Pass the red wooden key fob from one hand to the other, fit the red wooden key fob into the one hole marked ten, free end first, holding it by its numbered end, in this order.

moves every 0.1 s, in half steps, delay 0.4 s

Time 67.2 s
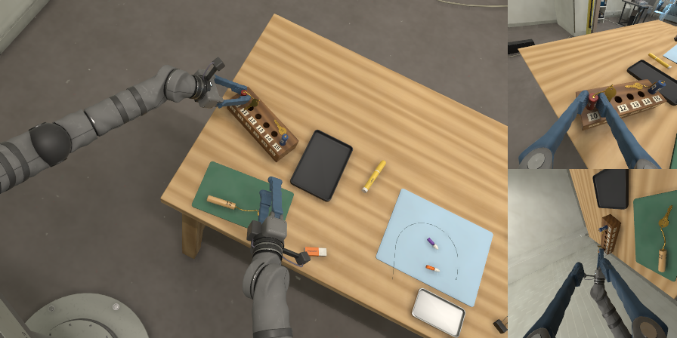C566 R545768350511535593474591468036e539741206 L535807435579555526531500405016e417765368

L500500500
hold
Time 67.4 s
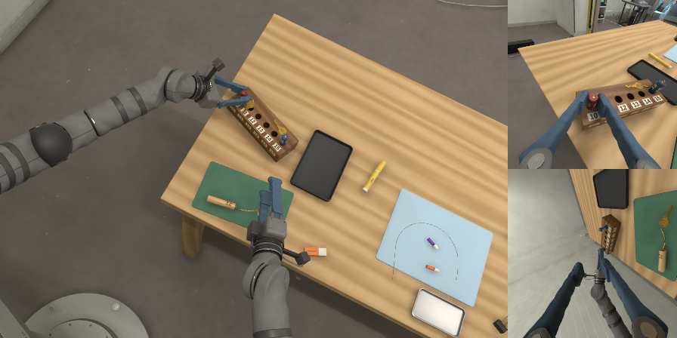C566 R545768350511535593474591468036e539741206 L535807435579555526531500405016e417765368

hold
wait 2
L500500500500500500520
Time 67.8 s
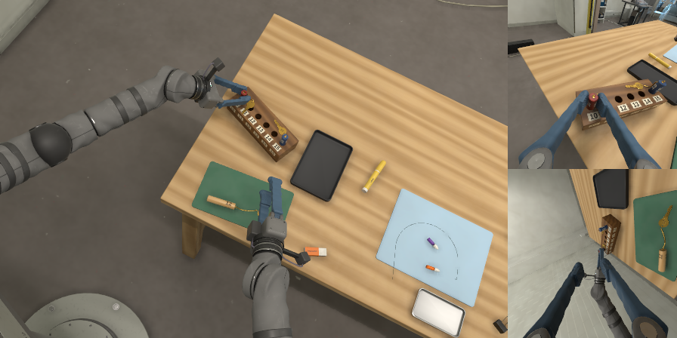C566 R545768350511535593474591468036e539741206 L535807435579555526531500405016e417765368

hold
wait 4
L490500498
